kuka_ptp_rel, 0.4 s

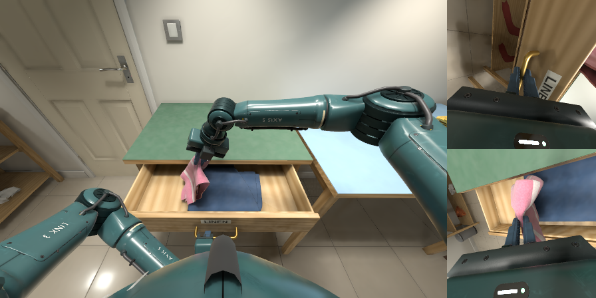R joints 95 14 -99 92 -91 58 77, 472 80 224, 16 38 -91, 7 -93 -37, 8. L joints 55 16 -126 118 -6 -104 33, 312 53 22, 78 1 -62, 62 1 78, 10. Torso joints 327. Base. Head 0 41. Camera 114 0 593, 75 0 -66, 0 -100 0

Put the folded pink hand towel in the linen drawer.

R: PTP_REL {A1 -4.91, A2 7.69, A3 -2.16, A4 4.21, A5 -3.61, A6 -5.92, A7 -3.33}
R: GRIP(4.7)
L: GRIP(0.0)
